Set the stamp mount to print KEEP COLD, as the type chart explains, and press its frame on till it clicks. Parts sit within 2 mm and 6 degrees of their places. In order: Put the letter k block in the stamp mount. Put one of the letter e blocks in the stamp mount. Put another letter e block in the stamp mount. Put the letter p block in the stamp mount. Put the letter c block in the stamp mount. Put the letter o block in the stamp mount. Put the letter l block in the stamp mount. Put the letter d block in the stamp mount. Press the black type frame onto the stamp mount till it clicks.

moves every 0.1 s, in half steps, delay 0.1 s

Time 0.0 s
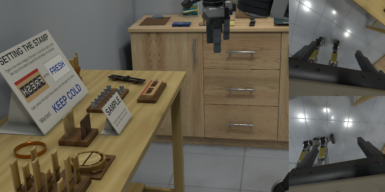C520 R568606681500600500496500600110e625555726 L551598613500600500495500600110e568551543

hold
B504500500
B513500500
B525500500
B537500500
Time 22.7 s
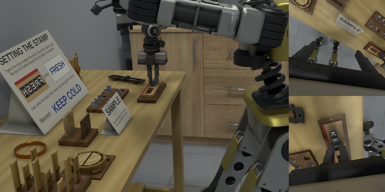C520 R503657706500600500597500476015e563566725 L483598610500600500495500600110e501551540

hold
hold
R500502500500500500515
hold
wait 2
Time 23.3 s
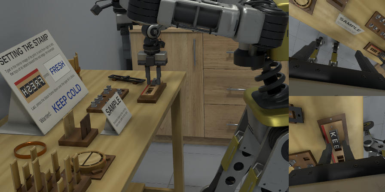C520 R503657706500600500597500476030e563567725 L483598610500600500495500600110e501551540

R498486500
R498464498
R478456489
R444466474
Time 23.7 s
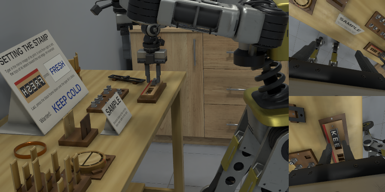C520 R502652706500600500597500476030e563566725 L483598610500600500495500600110e501551540

R418482461
R409494457
R409498455
R408500453e416568462
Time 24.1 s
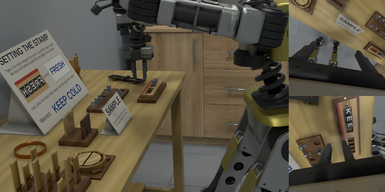C520 R485649697500600500597500476030e549584721 L483598610500600500495500600110e501551540

R406500453e412552454
R407500455
R409502457
R413508456
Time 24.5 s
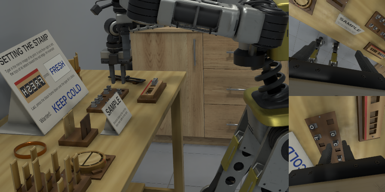C520 R464649687500600500597500476030e530593709 L483598610500600500495500600110e501551540

R430516464
R457526480
R481526493
hold
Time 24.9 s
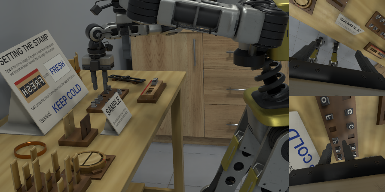C520 R451653680501600500597500476030e520596700 L483598610500600500495500600110e501551540

R498504500
hold
hold
R500514500498502500500
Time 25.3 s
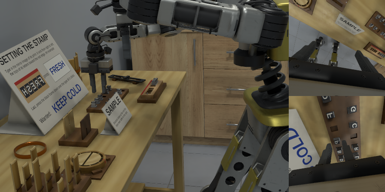C520 R451654680500600500597500476030e520596700 L483598610500600500495500600110e501551540

R500528500
R500528500500500500500
R500522500
hold
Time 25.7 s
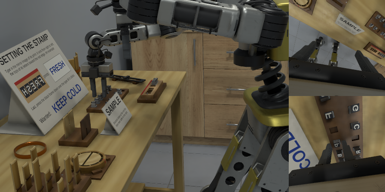C520 R451659680500600500597500475030e520598699 L483598610500600500495500600110e501551540

R500504500
hold
R502500500500500500480
hold
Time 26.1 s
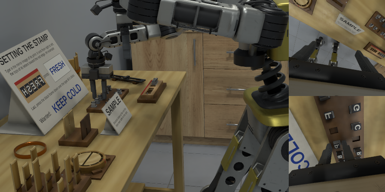C520 R451660680500600500597500475014e520598699 L483598610500600500495500600110e501551540

hold
hold
R498486502500500500495
R498462502
R515444506
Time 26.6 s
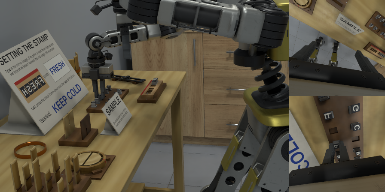C520 R451658680500600500597500475015e520597700 L483598610500600500495500600110e501551540

R543440516
R569452528
R586478536
R597496538
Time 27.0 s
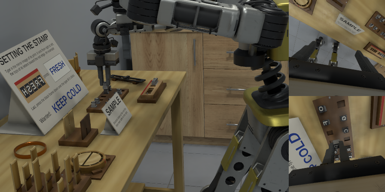C520 R462646685499600500597501475015e532592712 L483598610500600500495500600110e501551540

R601502538
R601502538
R599502540
R597506540
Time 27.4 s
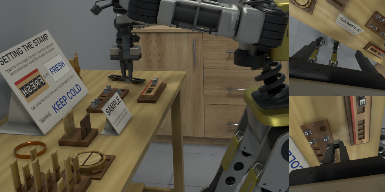C520 R483646694499600500597501475015e552580723 L483598610500600500495500600110e501551540

R595512539
R573520532
R541530520
R516530510
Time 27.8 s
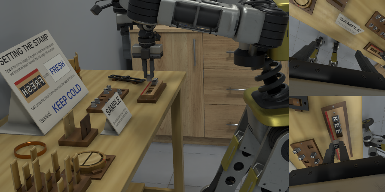C520 R500649701500600500597500475015e563567725 L483598610500600500495500600110e501551540

R505516505
hold
hold
hold
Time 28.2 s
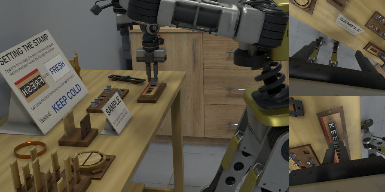C520 R502653702500600500597500475015e563566725 L483598610500600500495500600110e501551540

R500504500
R498508498
R498514498
R500516500
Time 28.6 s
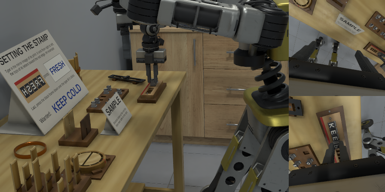C520 R502654702500600500597500475015e563567725 L483598610500600500495500600110e501551540

R500516500
R500514500
R500508500
hold
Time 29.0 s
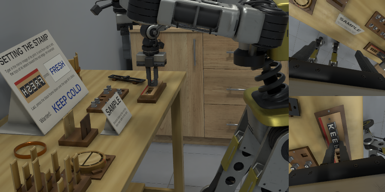C520 R502657702500600500597500475015e562569725 L483598610500600500495500600110e501551540

R500502500500498500500
hold
hold
R500502500500500500515
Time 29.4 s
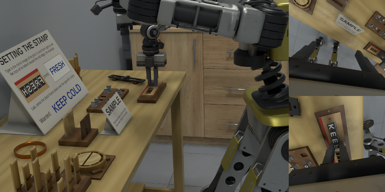C520 R502657702500600500597500476015e562569725 L483598610500600500495500600110e501551540

hold
hold
hold
R500496500
R500480500
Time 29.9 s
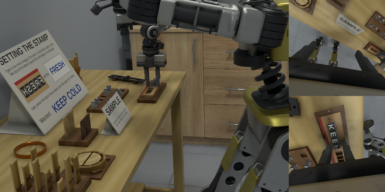C520 R502657702500600500597500476030e562569725 L483598610500600500495500600110e501551540

R493462497
R470460486
R444468476
R424484467
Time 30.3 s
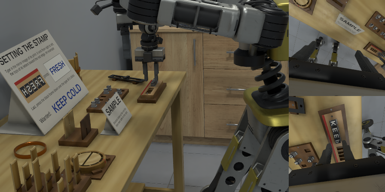C520 R498650700500600500597500476030e559572725 L483598610500600500495500600110e501551540

R418496463
R416500462
R416500464
R422506465
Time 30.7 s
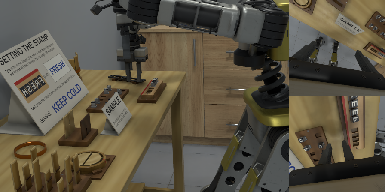C520 R479649692500600499597500476030e544588718 L483598610500600500495500600110e501551540

R431514468
R452522479
R476526489
R492518497
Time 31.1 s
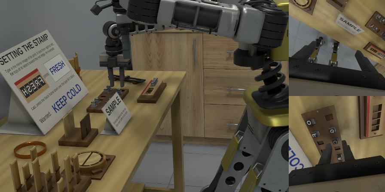C520 R467652686500600500597499476030e535594712 L483598610500600500495500600110e501551540

hold
R500500500500502500500
hold
hold
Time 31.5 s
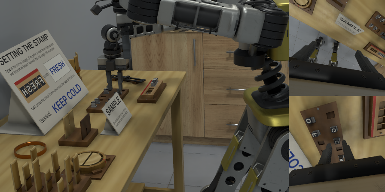C520 R466654686500600500597500475030e534595711 L483598610500600500495500600110e501551540

R500514500
R500528502
R502530502
R500522500
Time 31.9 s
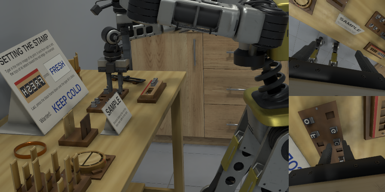C520 R466658686500600500597500475030e534597710 L483598610500600500495500600110e501551540

hold
R500504500
R500500500500500502480
R500500500
